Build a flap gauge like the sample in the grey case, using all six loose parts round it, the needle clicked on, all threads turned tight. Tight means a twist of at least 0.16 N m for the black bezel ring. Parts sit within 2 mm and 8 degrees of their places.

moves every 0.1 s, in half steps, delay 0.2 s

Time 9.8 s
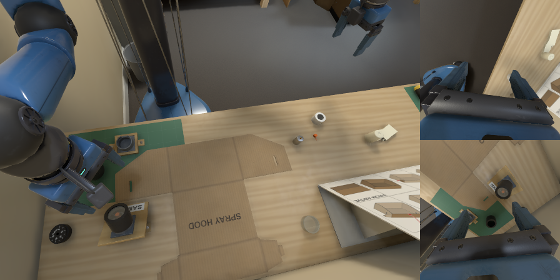C568 R448604264503600492462494408094e418573338 L619613383515599494537489408094e538581410

hold
R496502499499490501500 L497506489498506496500
R490504496494474503500 L492518473495516487500
R480508492490454507500 L487534452494528478500
R470514488488436510480 L481546433493538469468
R464518485486422515500 L476554417493546461500
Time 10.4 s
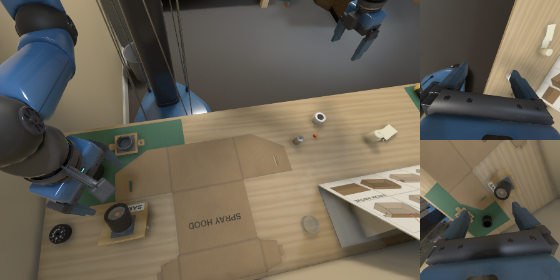C568 R446605263502599489482489402094e417574339 L617617377523597489524483404094e532584410

R461518483485410519500 L473560406496552452500
R461520483484406523500 L472564402500552448500
R463522484484406526500 L470566400503550445500
R463524484485406530500 L473560409504546446500
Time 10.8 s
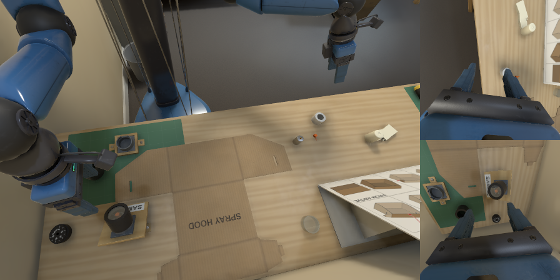C568 R437609259500598478547481414074e413578344 L612630358547585474481481404062e516588413

R463524484487406532500 L478552424504538452500
R464524485487408534500 L484544447505526463500
R464526485487410537500 L491536469504516476500
R466526484488410541500 L495524485501510487500
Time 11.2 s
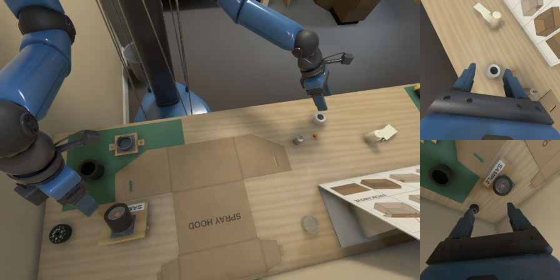C568 R428615255496594465597495476074e409581349 L607643340565565461450498413062e509589414

R467526485489412544500
R466528487490414546500
R466528487490414548500
R467528485490416551500
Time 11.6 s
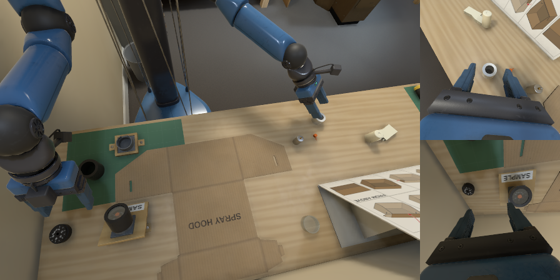C568 R422621252493589455591524533074e406584355 L607645339566563459447500415062e509589414

R467528485492418553500
R468528487493418557500
R468528487493420560500
R468530487493422562500
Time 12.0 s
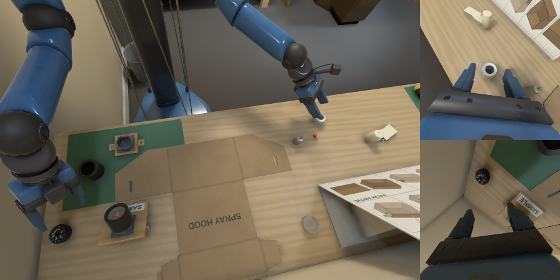C568 R414628249490582443529557577074e404586360 L607645339566563459447500415062e509589414

R470530488495424564500
R471530490496428565500
R471530487496428568500
R473532488496430571500
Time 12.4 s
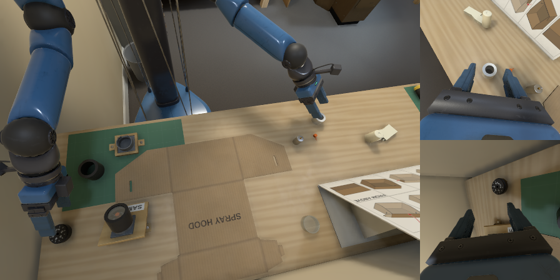C568 R408634246488575435464558573074e402587363 L607645339566563459447500415062e509589414

R474534489495434572500
R476532491496440568500
R481526493499450559500
R489522495500464547500
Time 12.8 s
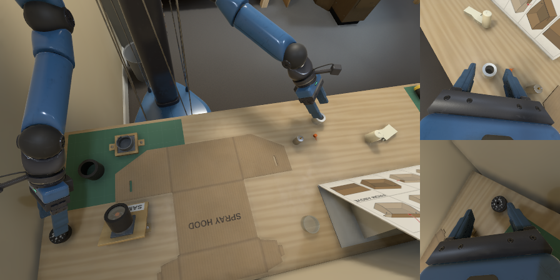C568 R401642243485565425408519535074e401587365 L607645339566563459447500415062e509589414

R493520496499476530500
R496512499499488516500
R499504501500496506500
hold
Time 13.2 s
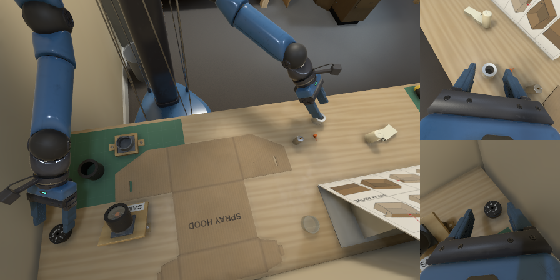C568 R400646242484561423402500520074e401587364 L607645339566563459447500415062e509589414

hold
L501500499
L514508491
L526518481
L526524481
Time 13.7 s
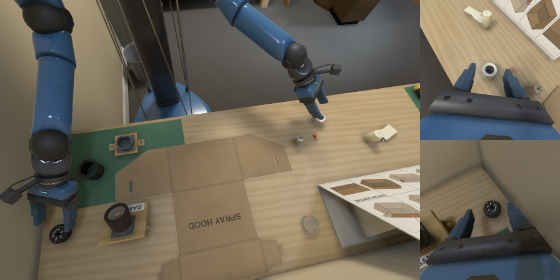C568 R400646243484561423402500520074e401587364 L607646339566563459447500415062e511589413

L521526487
L511522494
L501514499
hold
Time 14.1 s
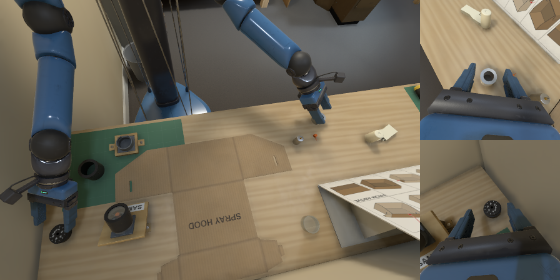C568 R400646242484562423402500520074e401587364 L613652335566563459447500415062e516588408

hold
hold
L500500500500500500460
R500500500 L500500500500500500460
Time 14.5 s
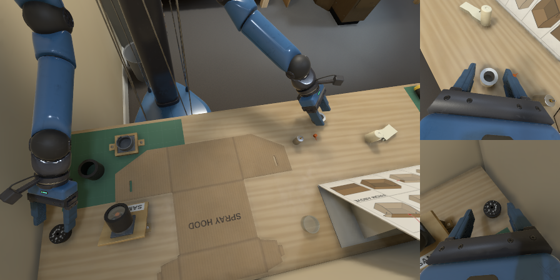C568 R400646243484561423402500520074e401587364 L612652335566563459447500415062e516588408

L500500500500500500460
L500500500500500500460
L500500500500500500461
hold
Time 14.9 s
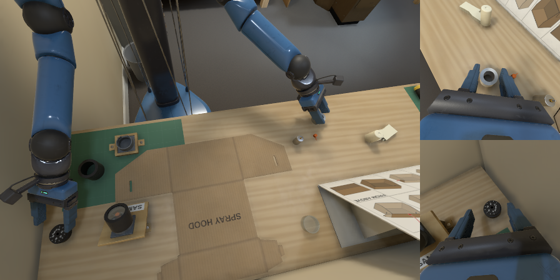C568 R400646243484561423402500520074e401587364 L612652335566563459447500415039e516588408

hold
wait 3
L493480502
L482462499
L450458494503508503500
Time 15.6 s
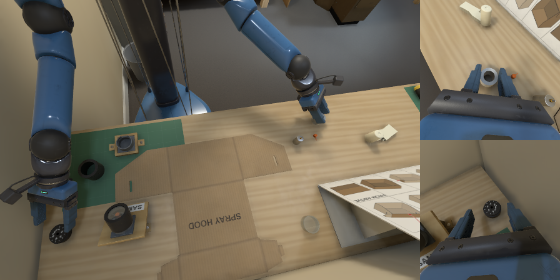C568 R400646243484561423402500520074e401587364 L612651335566563459447500415038e516588408

L419464490504516504500
L395478486506520505500
L381494484506522505500
L375504484506524505500
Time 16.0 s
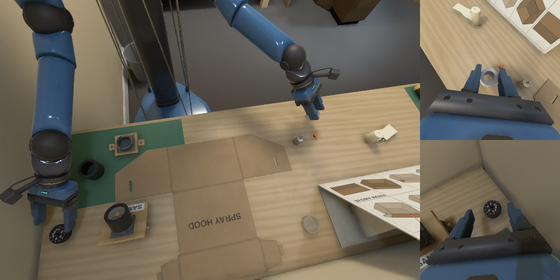C568 R400646243484561423402500520074e401587364 L596643333560567455440501420038e506590416

L374508483506526505500
L374508483504528504500
L372506484503528506500
L372504484503528506500
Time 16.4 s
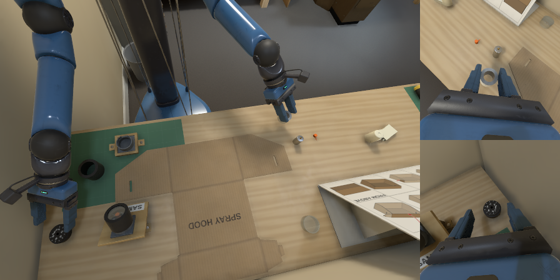C568 R400646243484561423402500520074e401587364 L565645329547571447424502435038e497590427

L372502484502530504500
L371500485500532503500
L371498485499532504500
L372496484499534504500
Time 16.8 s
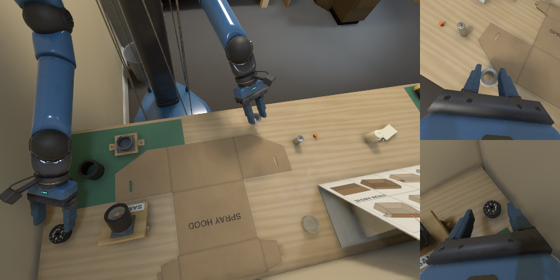C568 R400646243484561423402500520074e401587364 L540645326535572440413502451038e496589437

L369494484499534504500
L368492486497536503500
L369494487497536503500
L370494490497538503500
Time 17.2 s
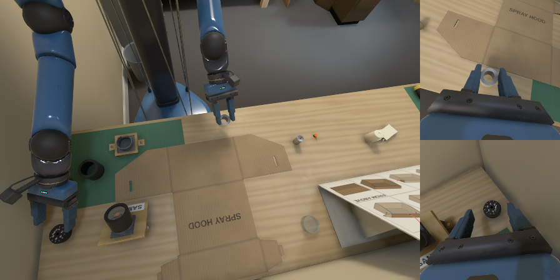C568 R400646243484561423402500520074e401587364 L512643323518572433403500474038e500588441

L370494490496538502500
L367494490493540502500
L367496493494540503500
L367496495494540503500
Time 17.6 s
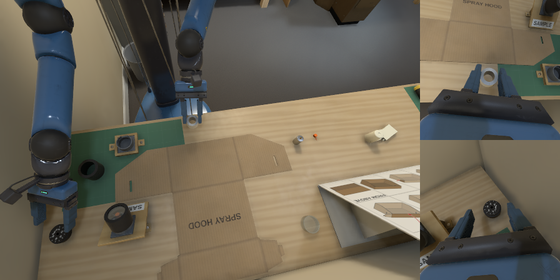C568 R400646243484561423402500520074e401587364 L480642321495570428400499506038e505588439

L370496495492540503500
L381498498493536502500
L395498497493532502500
L415500500493526502500
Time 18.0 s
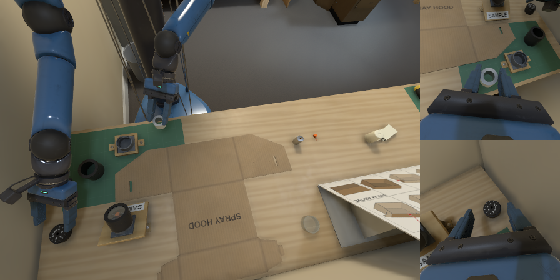C568 R400646243484561423402500520074e401587364 L456641320477566429405499530038e506589432

L435504499493520502500
L458506498496512502500
L477506501499506501500
L489502500
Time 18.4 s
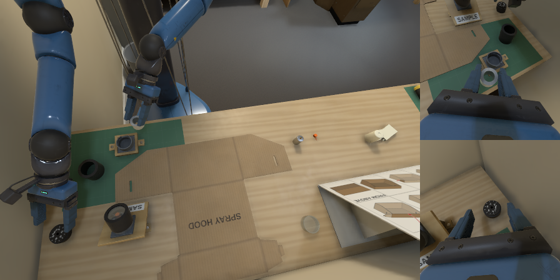C568 R400646243484561423402500520074e401587364 L441642320466563430410500544038e504590427

hold
L500500500
hold
hold
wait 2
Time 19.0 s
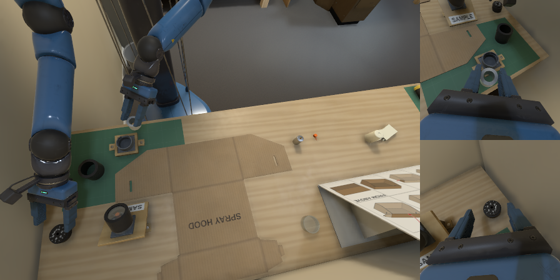C568 R400646243484561423402500520074e401587364 L440642320465563430410500544038e504590426

hold
L494500489
L486500474
L480500462501500499500
L477500457
L476502455
L478504460
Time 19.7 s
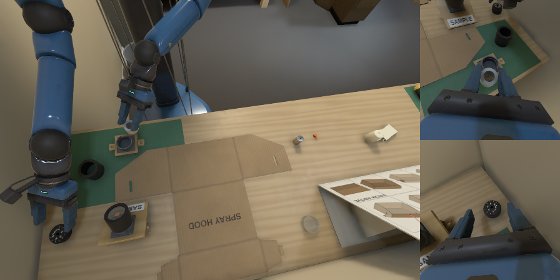C568 R400646243484561423402500520074e401587364 L436643312466563431410500544038e499590419

L484504471
L491504480
L495506490
L497508497
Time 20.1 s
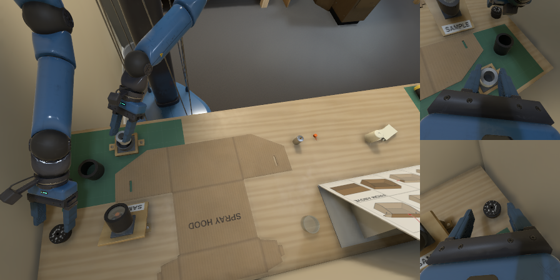C568 R400646243484562423402500520074e401587364 L433644306466563431410500545038e495589412

L500508500
L500508500
hold
hold
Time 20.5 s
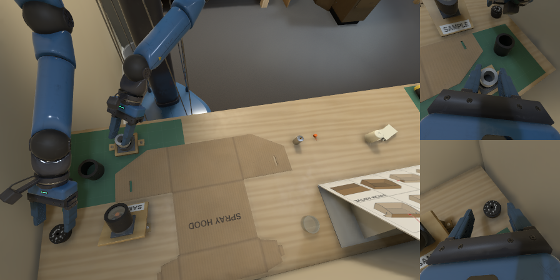C568 R400646243484561423402500520074e401587364 L432646305466563431410500544038e494589411

hold
L500500503
L502502504
hold
hold
